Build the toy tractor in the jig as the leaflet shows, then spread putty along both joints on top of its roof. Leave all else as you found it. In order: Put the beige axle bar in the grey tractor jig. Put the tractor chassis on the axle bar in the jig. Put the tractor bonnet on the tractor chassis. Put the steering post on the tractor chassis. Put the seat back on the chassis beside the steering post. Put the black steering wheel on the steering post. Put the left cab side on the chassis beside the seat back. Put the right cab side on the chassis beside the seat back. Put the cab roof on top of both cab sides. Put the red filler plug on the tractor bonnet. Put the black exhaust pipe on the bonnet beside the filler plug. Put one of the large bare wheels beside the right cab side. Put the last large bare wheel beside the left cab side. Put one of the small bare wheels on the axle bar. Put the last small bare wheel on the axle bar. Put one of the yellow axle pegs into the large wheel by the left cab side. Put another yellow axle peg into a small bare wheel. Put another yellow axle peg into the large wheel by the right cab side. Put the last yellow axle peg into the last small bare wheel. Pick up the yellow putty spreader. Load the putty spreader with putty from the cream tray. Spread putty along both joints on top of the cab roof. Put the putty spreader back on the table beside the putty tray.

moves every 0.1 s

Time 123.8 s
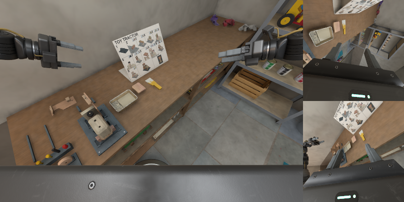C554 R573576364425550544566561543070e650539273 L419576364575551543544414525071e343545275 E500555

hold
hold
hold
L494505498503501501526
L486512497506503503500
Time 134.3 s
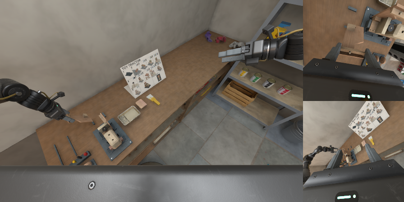C554 R573576364425550544566561543070e650539273 L371658333519598508572491431072e345555281 E500555

L543497482479502523500
L547499481481502523500e556497577
L551503478481502524500e572501579
L548506479484502522500e577510571
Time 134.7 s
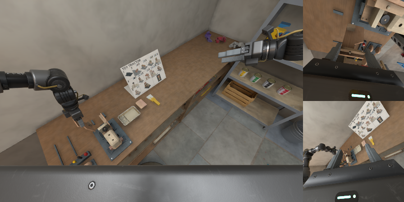C554 R573576364425550544566561543070e650539273 L391658324483596478571497430072e366554310 E500555

L539508482487502517500e567515551
L527508490492501510500e549508531
L517507498e532504519
L511507504e520501511
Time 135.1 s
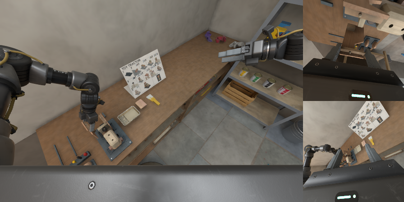C554 R573576364425550544566561543070e649539273 L402661320466588467570500429072e386557325 E500555

L509506508
L508504508
L506503505
hold
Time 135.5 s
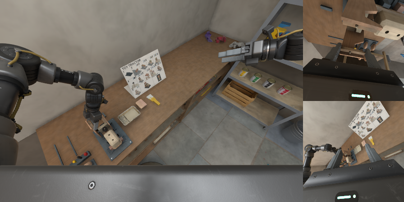C554 R573576364425550544566561543070e650539273 L406663322467588467570500429072e391558327 E500555

hold
hold
hold
hold
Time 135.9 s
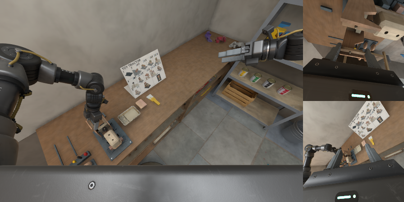C554 R573576364425550544566561543070e650539273 L406663322467588467570500429072e391558327 E500555

L501500501
L502501503
L503501504499501501500
L503502504
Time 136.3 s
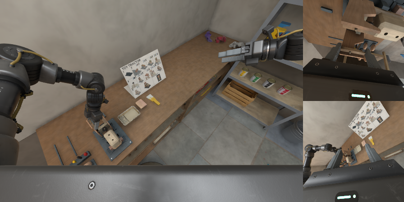C554 R573576364425550544566561543070e649539273 L406663323466588467570500429072e392558328 E500555

L503502504
L503502504
L502503503
L501505501
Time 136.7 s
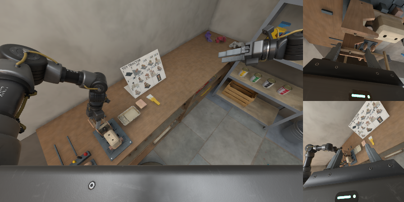C554 R573576364425550544566561543070e650539273 L407664325466588467570500428072e395559329 E500555

L500506500
L499506499
L499506500
L499508500
